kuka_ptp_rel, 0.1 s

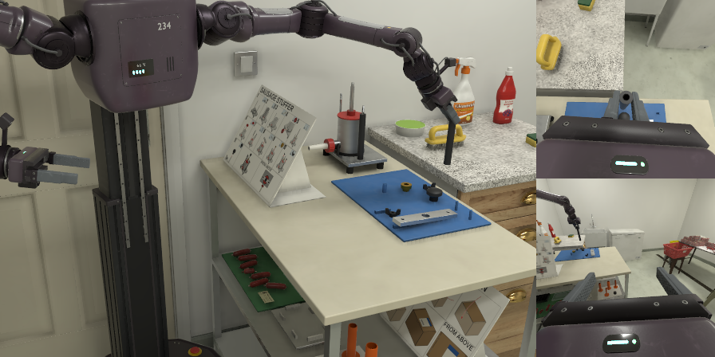R joints -14 118 -63 124 63 41 -113, 340 -281 336, 54 83 -14, 84 -53 12, 110. L joints 24 88 -33 62 -51 -24 -51, 412 816 263, 20 60 -77, 95 -31 0, 20. Torso joints 908. Base. Camera 1532 -673 821, -74 54 -39, 59 81 0

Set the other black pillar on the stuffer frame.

L: PTP_REL {A1 0.30, A2 5.26, A3 -6.11, A4 3.37, A5 2.17, A6 4.10, A7 5.08}
L: GRIP(10.9)
